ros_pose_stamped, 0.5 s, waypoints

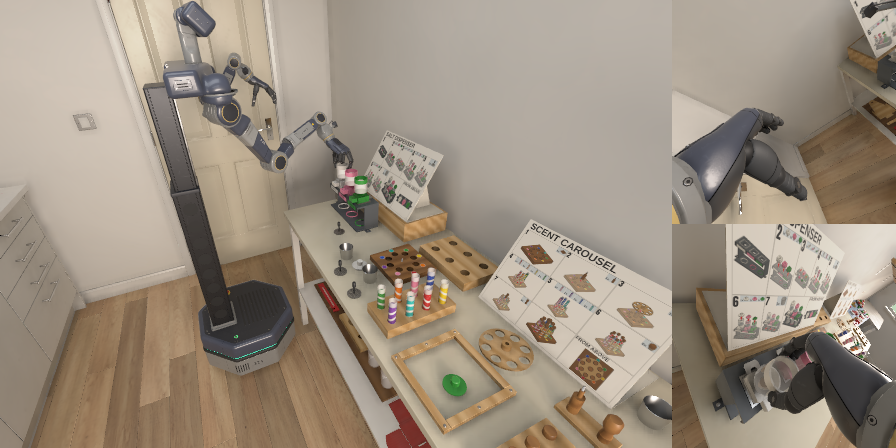R 586 -104 224, 1 0 -100, 57 -82 1, 50, tips 15 13 124, 24 78 125, 6 79 126, -10 42 56, -22 42 51. L 352 369 465, 0 0 -100, -100 0 0, 96, tips 15 12 123, 21 -106 124, 4 -106 125, -13 -107 122, -28 -104 102. Base. Camera -31 -1483 803, 33 79 -51, 91 -40 -4
right_pose: {position: {x: 0.5863, y: -0.1036, z: 0.2241}, orientation: {x: 0.953, y: 0.301, z: 0.006, w: 0.003}}
right_gripper: {position: 0.0504}
right_thumb: {thumb_x: 0.0152, thumb_y: 0.0130, thumb_z: 0.1243}
right_index: {index_x: 0.0244, index_y: 0.0781, index_z: 0.1252}
right_middle: {middle_x: 0.0059, middle_y: 0.0789, middle_z: 0.1257}
right_ring: {ring_x: -0.0102, ring_y: 0.0417, ring_z: 0.0564}
right_little: {little_x: -0.0218, little_y: 0.0418, little_z: 0.0508}
left_pose: {position: {x: 0.3523, y: 0.3689, z: 0.4649}, orientation: {x: 0.707, y: -0.707, z: 0.000, w: 0.001}}
left_gripper: {position: 0.0960}
left_thumb: {thumb_x: 0.0150, thumb_y: 0.0120, thumb_z: 0.1231}
left_index: {index_x: 0.0211, index_y: -0.1057, index_z: 0.1242}
left_middle: {middle_x: 0.0040, middle_y: -0.1062, middle_z: 0.1253}
left_ring: {ring_x: -0.0126, ring_y: -0.1069, ring_z: 0.1215}
left_little: {little_x: -0.0282, little_y: -0.1044, little_z: 0.1022}
base: {forward: 0.0000, left: 0.0000, turn_left: 0.000}

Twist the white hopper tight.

right_pose: {position: {x: 0.5856, y: -0.1034, z: 0.2244}, orientation: {x: 0.981, y: 0.195, z: 0.005, w: 0.004}}
right_gripper: {position: 0.0359}
right_thumb: {thumb_x: 0.0159, thumb_y: 0.0325, thumb_z: 0.1218}
right_index: {index_x: 0.0232, index_y: 0.0677, index_z: 0.1238}
right_middle: {middle_x: 0.0058, middle_y: 0.0671, middle_z: 0.1231}
right_ring: {ring_x: -0.0103, ring_y: 0.0428, ring_z: 0.0560}
right_little: {little_x: -0.0215, little_y: 0.0419, little_z: 0.0505}
left_pose: {position: {x: 0.3522, y: 0.3687, z: 0.4650}, orientation: {x: 0.707, y: -0.707, z: 0.000, w: 0.002}}
base: {forward: 0.0000, left: -0.0002, turn_left: 0.000}
